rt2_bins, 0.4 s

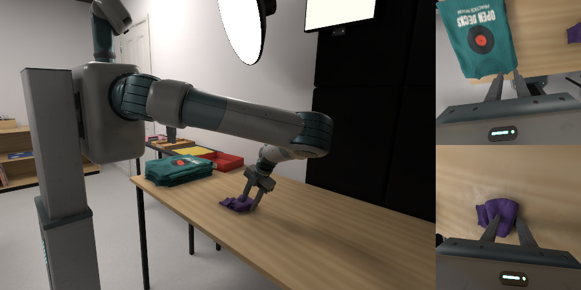R 526 -213 28, -2 38 -93, 3 -92 -38, 45. L 423 239 248, 0 1 -100, 0 -100 -1, 30. Base. Camera -214 -867 512, 64 74 -22, 76 -65 0

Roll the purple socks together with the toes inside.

0 129 129 127 128 128 128 165 128 128 128 128 128 128 196 128 128 128
